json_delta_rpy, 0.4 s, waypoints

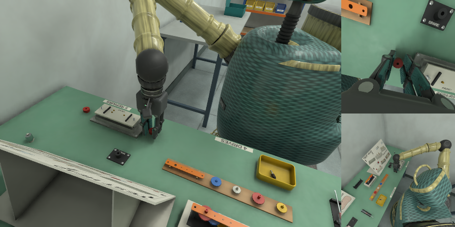R 500 156 859, 0 1 -100, 87 -49 0, 23. Camera 514 632 1329, -11 -76 -64, -99 10 6

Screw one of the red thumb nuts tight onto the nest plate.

{"arm": {"position": {"x": 20.6, "y": -13.5, "z": 52.1}, "grip": 0.00}}
